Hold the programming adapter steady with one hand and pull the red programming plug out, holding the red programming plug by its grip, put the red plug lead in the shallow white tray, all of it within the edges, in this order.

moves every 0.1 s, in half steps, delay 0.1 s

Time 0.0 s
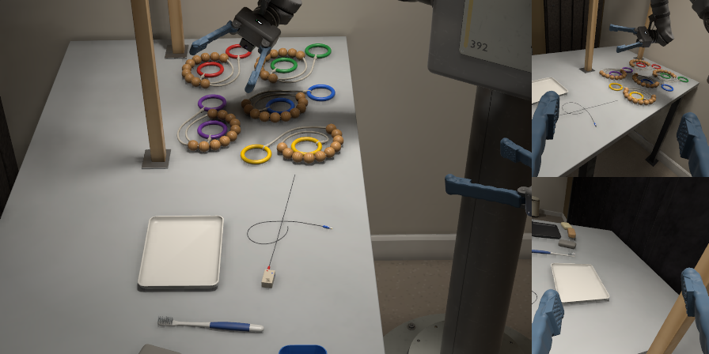C537 R470728647450514414419456540124e485643673 L577711537437519575576499565124e681739527

hold
R501502493 L494504501501496497500
R505506481501498497500 L485510500503492492500
R510512467500498496500 L470516502505484487500
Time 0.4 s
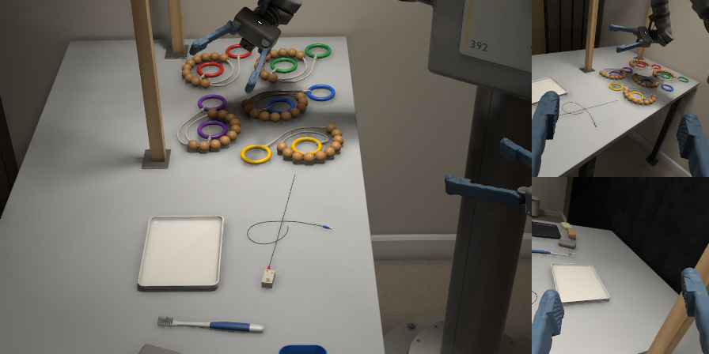C537 R470728647450514414419456540124e485643673 L577711537436519575576498565124e681739527

R513516455501496493460 L460524502508476483460
R515522444501496491460 L449530502508470479460
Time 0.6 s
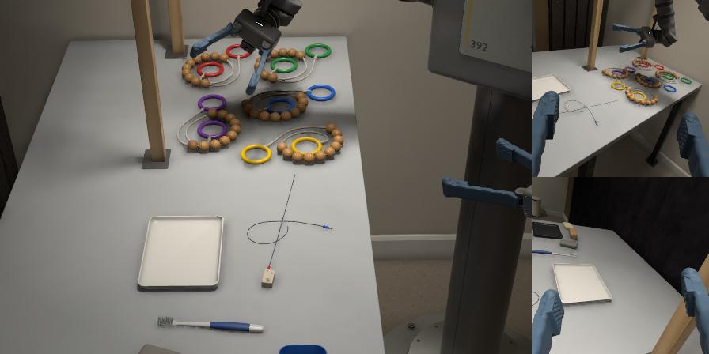C537 R471729645451514414419457539124e485644671 L575712537435520573574495567124e681739528

R517524434501494491460 L441536504511466476460
R521528426502494488460 L435538501512462471460
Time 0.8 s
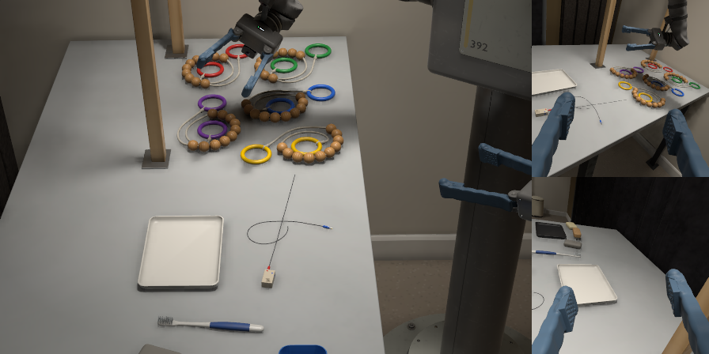C537 R472730641452515413417459538084e484644668 L572715538430522568568490573084e680741529

R522530419502494488472 L434540502512462471460
R526532413503494486500 L434540504512460471460
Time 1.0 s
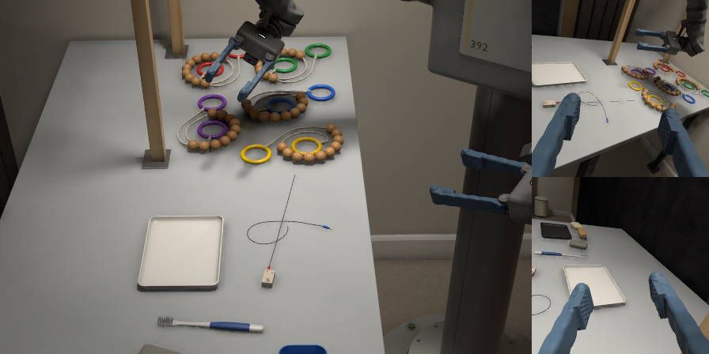C537 R474732635454516413416461537050e484646663 L566718538426525562560482578084e679743530

R527532410503494486500 L434542502512460471460
R527532410503494486500 L434542504512460471477e470516511
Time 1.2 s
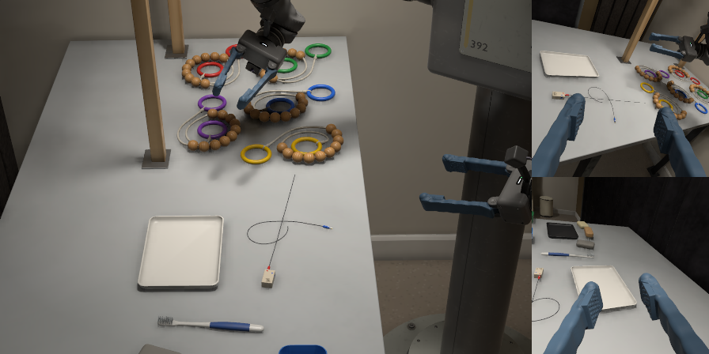C537 R475735628456518412414464535041e483647656 L561721538422530555549475583063e678744531

R526532413501494487500 L435540501512460471500
R526532413501494487500 L435540501512460471500
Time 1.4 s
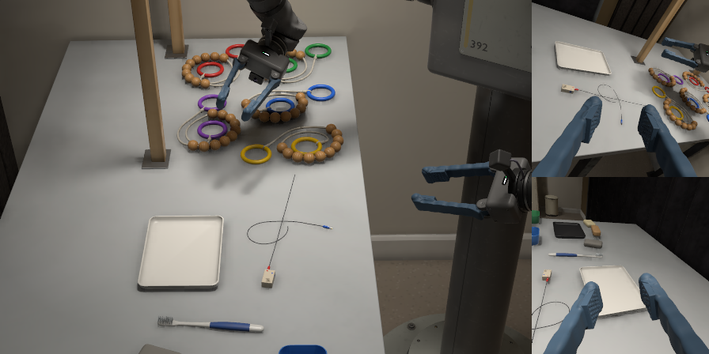C537 R478737621458521411412467534041e484649648 L556724538419535547538469587040e676745532

R526532413501494487500e531520395 L435540501512460471500
R525532411503494488500e544522383 L436540503512460471500
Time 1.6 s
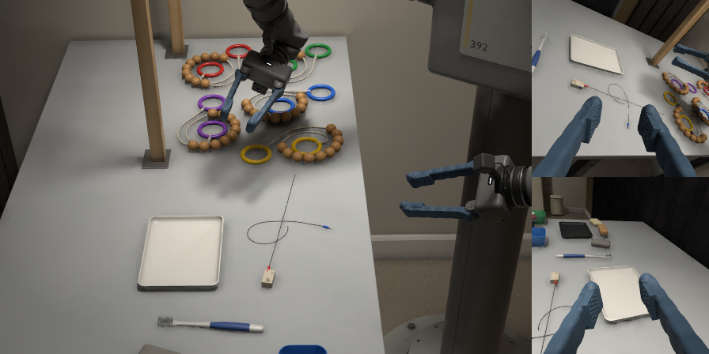C537 R480740614461522411410470532041e486651640 L551728539417540540525463589040e673746532

R525532411503494488500e571538346 L436540503512460471500
R525532411503494486500e602558315 L436540503512460471500
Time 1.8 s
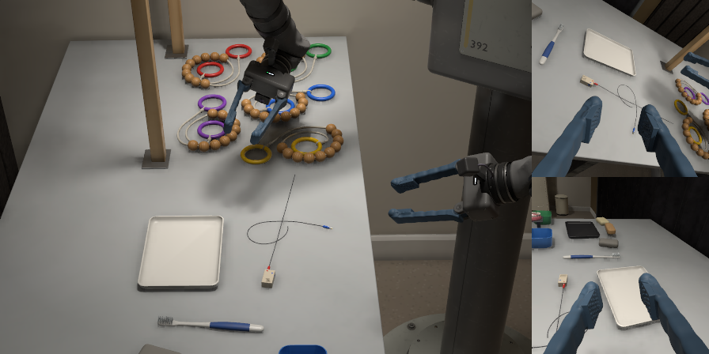C537 R482742607463524410409473531041e489653631 L545731539417545532513458590040e669746532

R525532411503492486500e623570310 L438540503512460471500
R526532408501494487500e632570335 L437540501512460471500
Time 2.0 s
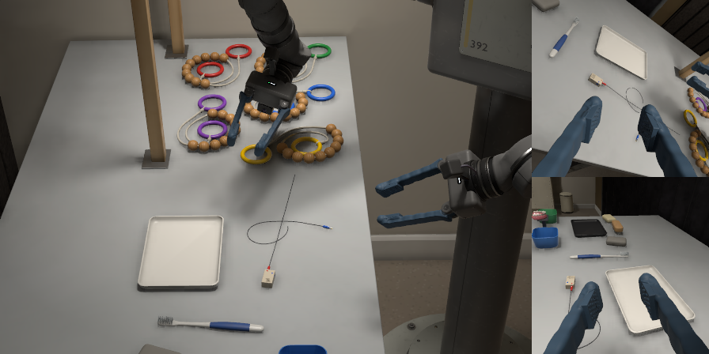C537 R483745600465526410407476529041e495656617 L540734539418551525499455589040e664746532

R527532410501494487500 L439540504512460471500
R527532410501494487500 L437540505512460471500e424468489
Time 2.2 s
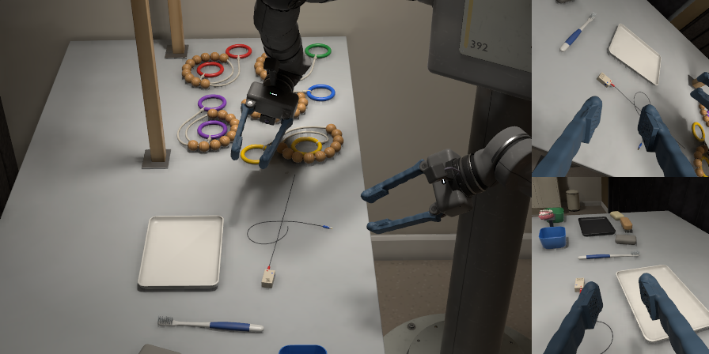C537 R485748592469528409406480526041e506662603 L535738539420557518486452587040e658745532

R527532410502494488500 L439540504512460471500e425454482
R525532411502496488500 L439540504512460471500e423444478
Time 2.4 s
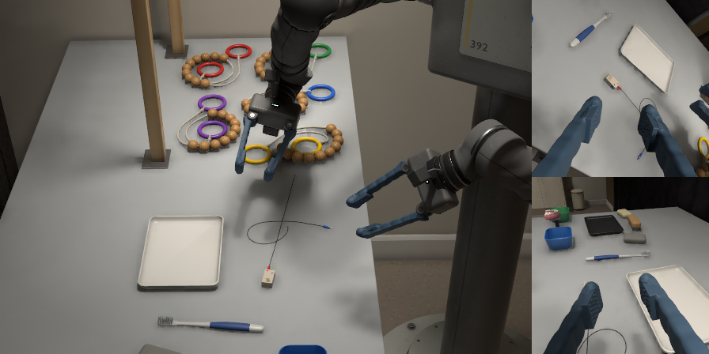C537 R487750585472529409404484524041e516667593 L530741540423563512473451583040e651744532

R525534411502496488500e601528446 L438542503512462471500e419440483
R524536414501496487500e587528459 L439542504512462471500e414436487
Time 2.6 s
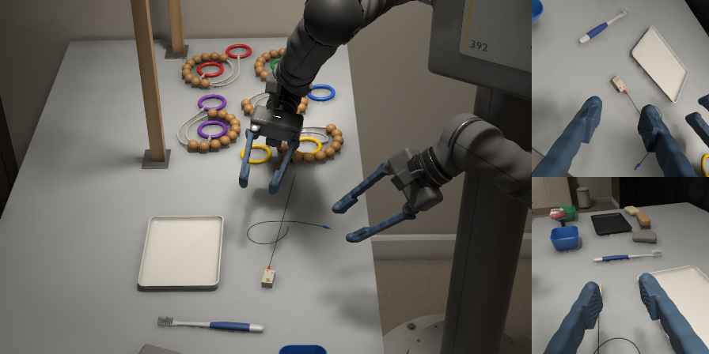C537 R490753578474530408403487523041e525670587 L525744540427569506460451577040e645739530

R520544420501494487500e573532467 L439540504512462471500e408432494
R516552430502494488500e555538476 L439540504512462471500e405430501
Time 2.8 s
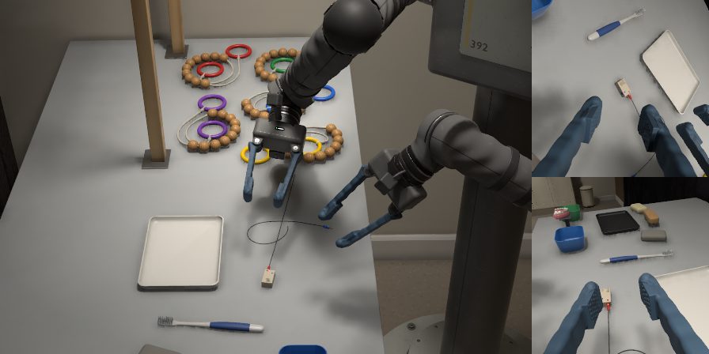C537 R491755571477531408403490521041e533672583 L520748540433574501448452571040e639734529

R510556441502496488500e537540484 L439540504512460471500e402430509
R506558454502496490500e519540490 L440544506512460471500e401428518
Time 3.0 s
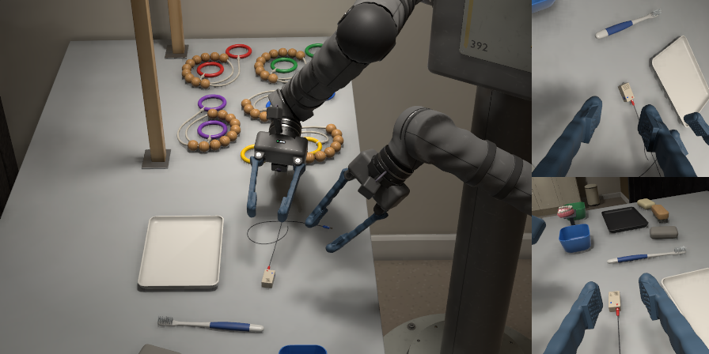C537 R493759565480532407402494519041e538675581 L515751541439579497437455563040e631729528

R501554467501498491500e507538495 L442548507512460471500e400424525
R501548476501498493500e499534498 L442552507512462471500e398424537
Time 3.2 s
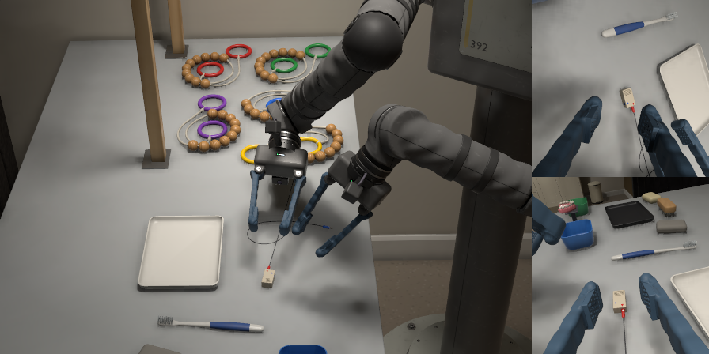C537 R494764560482533407402497518041e540678580 L510754541447584493427458554040e623723529

R499540483e496528500 L440560508512462471500e396428551
R500528489501498497500e498518501 L443562509511464474500e399436563
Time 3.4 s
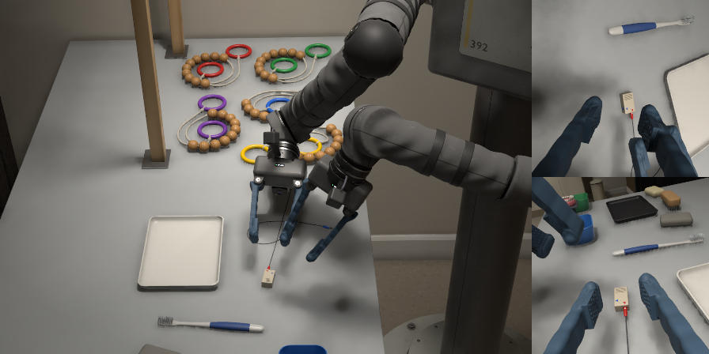C537 R494768558483533407402499517041e540682580 L505759542455589491419463545040e615717532

L449564509509468476500e404444571
L460556508508472479500e420454571
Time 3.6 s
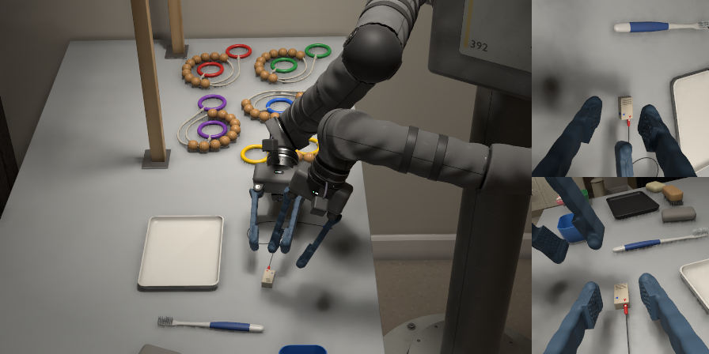C537 R494771557484534407401500517041e540683580 L500764543463592490412468535040e607712537

L468548507506478484500e432464566
L478532505504486490500e454476550
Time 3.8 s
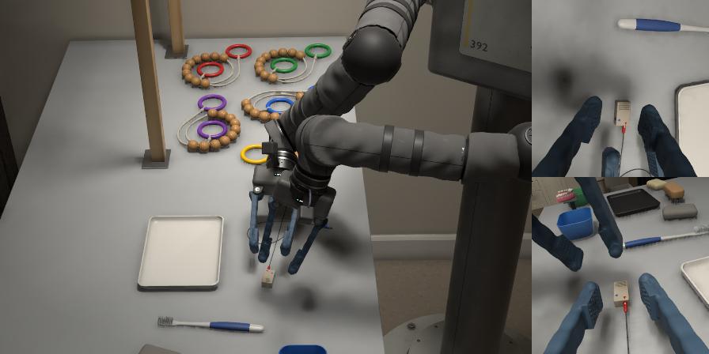C537 R494772557484534407401500516041e539684580 L497769543470595489407474526040e599708543

hold
L494506501
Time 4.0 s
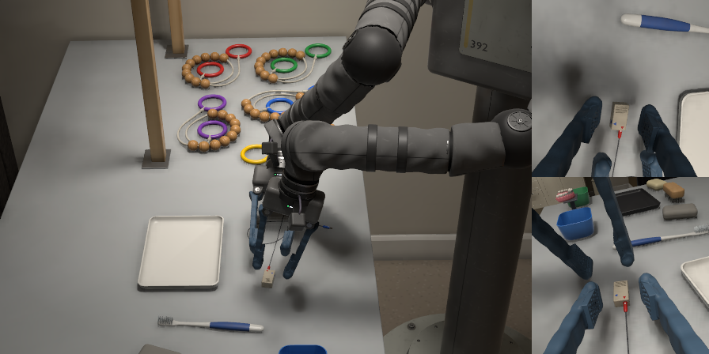C537 R494772557484534407401500516041e540684580 L495772544475596489405477521040e595705548

hold
hold
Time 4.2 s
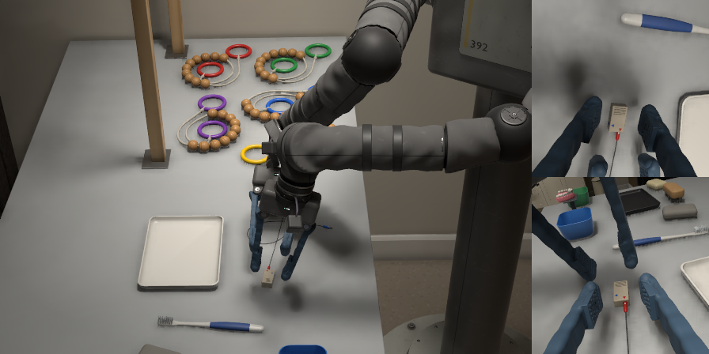C537 R494772557484534407401500516041e540684580 L494773544475596489405478520040e593705549

hold
R498506496500500500473 L498510501500498500490
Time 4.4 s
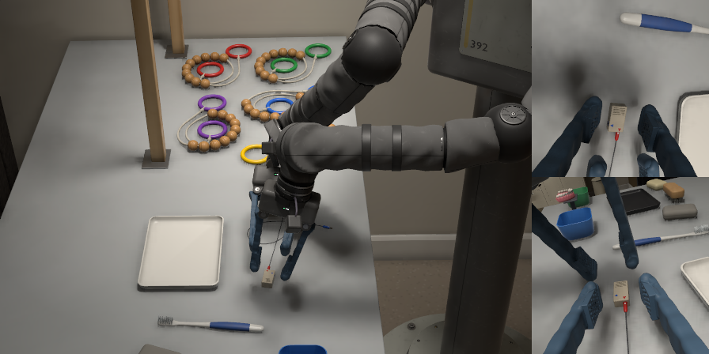C537 R494772557484534407401500516041e539684580 L494773544475596489405478520040e593705549

R498512494 L495522504
R499520492 L493534505
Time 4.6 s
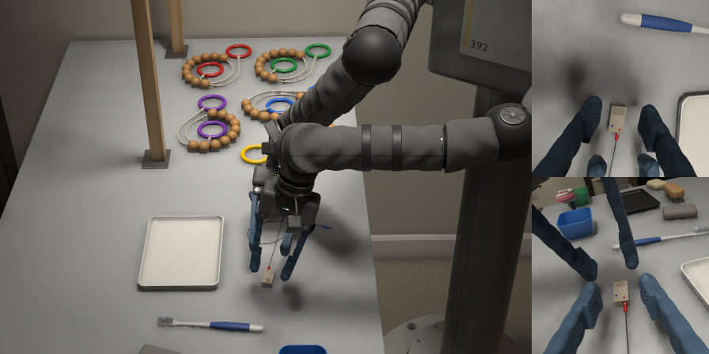C537 R493772556484534407401500516041e539684580 L494773544475596489404478519040e593705549

R499524492e502520499 L492540506
R499526492e502524499 L491536504
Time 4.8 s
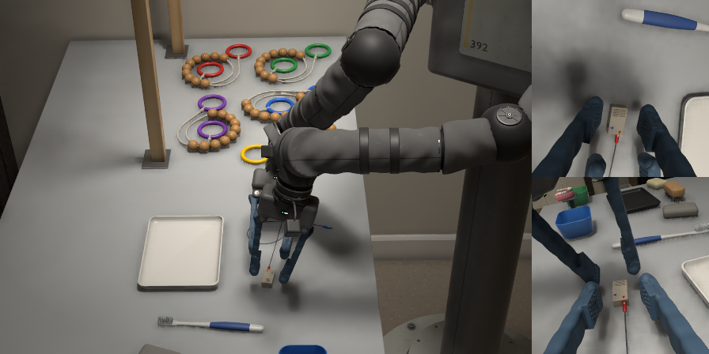C537 R493774556485534407401500516036e539685580 L493776544476596489404478519031e592706551

R498524490e504522498 L493530503498500501483
R497520493e500518500 L494520502
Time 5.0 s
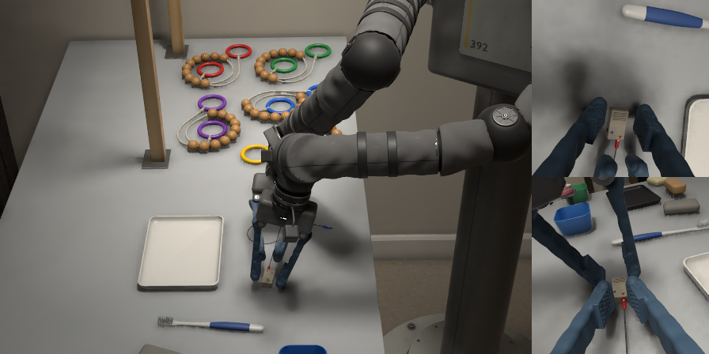C537 R493776555485534407401500516014e539687580 L492779545476596489404478519025e592707553

R499516494e500512500
Re500508500
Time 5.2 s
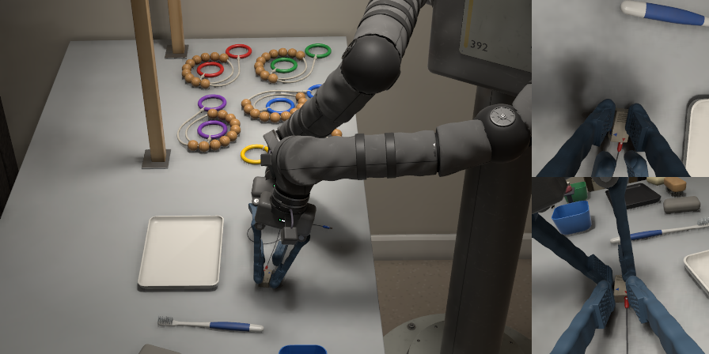C537 R493777554485534407401500516014e539688580 L492780545475596489404478519013e591708554

R499506498
hold
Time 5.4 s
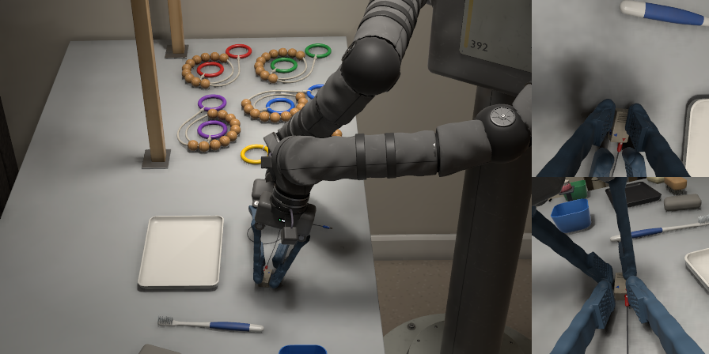C537 R493778554485534407401500516014e539689580 L492780545475596489405477519013e591708554

hold
R498500501 L500500500
R496500502 L502496499500500500516
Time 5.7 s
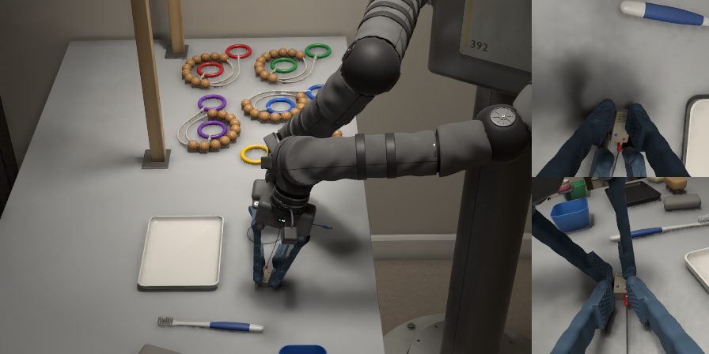C537 R493778554484534407401500516014e539689580 L492780545475596489405477519013e591708554

L500494500
hold
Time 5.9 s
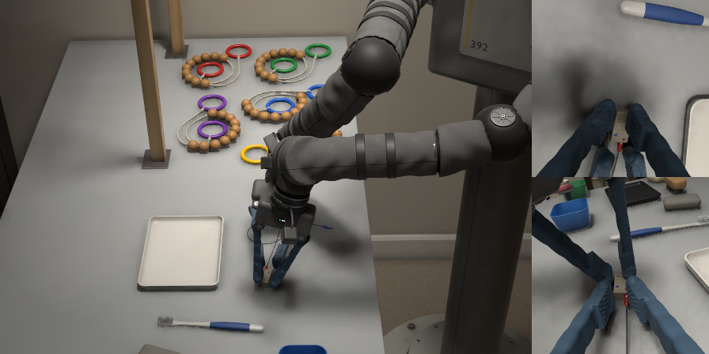C537 R493778554484534407401500516014e539689580 L492780545475596489405477519013e591708554

hold
hold
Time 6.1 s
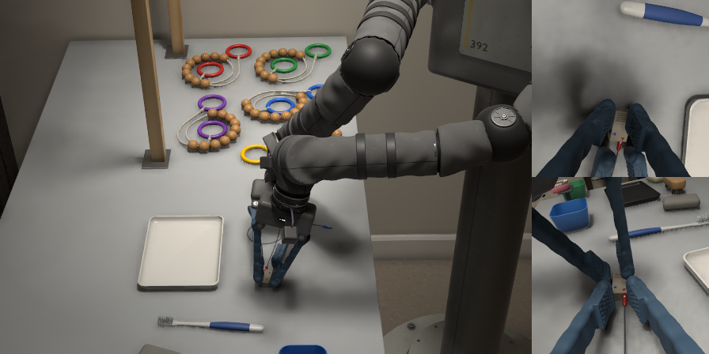C537 R492778554484534407401500516014e539689580 L492780545475596489405477519013e591708554

hold
hold
